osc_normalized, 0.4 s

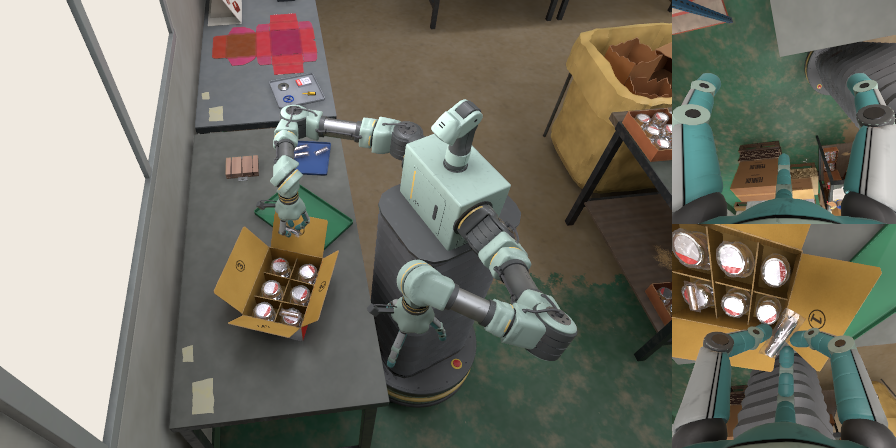R 456 -208 1068, 0 0 -100, -84 -54 1, 20, tips 0 -24 146, 11 10 142, -11 10 143. L 383 344 1240, 0 0 -100, 0 -100 0, 142, tips 0 82 147, 71 -41 147, -71 -41 147. Base. Camera 773 745 2345, -28 -56 -78, -89 45 -1

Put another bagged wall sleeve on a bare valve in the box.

[0.170, 0.477, -0.264, -0.011, 0.002, 0.283, 0.93, 0.000, 0.000, 0.000, 0.000, 0.000, 0.000, 0.000, 0.000, 0.000, 0.000, 0.002, -0.001, 0.000, 0.000, 0.000, -1.00, 0.000, 0.000, 0.000, 0.000, 0.000, 0.000, 0.000, 0.000, 0.000, 0.000, 0.000, 0.000]
